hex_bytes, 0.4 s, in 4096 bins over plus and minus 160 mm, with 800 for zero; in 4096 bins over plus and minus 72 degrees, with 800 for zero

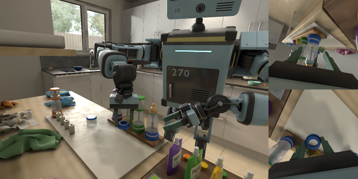R -35 284 532, 0 100 -1, -100 0 -9, 49. L 145 280 537, -84 51 17, -21 -1 -98, 72. Base. Camera 380, 1 25 97, 100 -3 0

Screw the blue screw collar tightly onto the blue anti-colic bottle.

91C5CE4957FD7FB70599A7A47DEA2B800800800588800800800
